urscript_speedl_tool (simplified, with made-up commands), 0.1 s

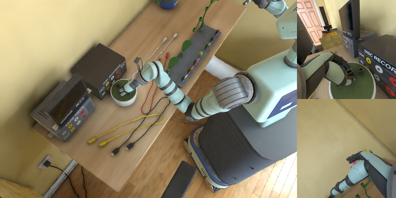R 439 857 992, -92 -12 -37, -35 -19 92, 81, tips 13 -10 103, 18 89 104, 3 90 105. L -126 1086 610, -47 82 33, 58 1 81, 27, tips 13 -19 104, 18 -59 105, 4 -60 105. Base. Camera 1182, 0 89 45, 100 0 0

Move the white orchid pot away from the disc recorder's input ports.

right: speedl(in_tool([0.000, 0.000, 0.000, 0.00, 0.00, 0.00]), a=5)
right: rq_move(0)
right: set_thumb([0.000, 0.000, 0.000])
right: set_index([0.000, 0.000, 0.000])
right: set_middle([0.000, 0.000, 0.000])
left: speedl(in_tool([0.000, 0.000, 0.000, 0.00, 0.00, 0.00]), a=5)
left: rq_move(161)
left: set_thumb([0.003, -0.020, -0.001])
left: set_index([-0.010, -0.001, -0.002])
left: set_middle([0.000, 0.000, 0.000])
set_base([0.000, 0.000, 0.00])
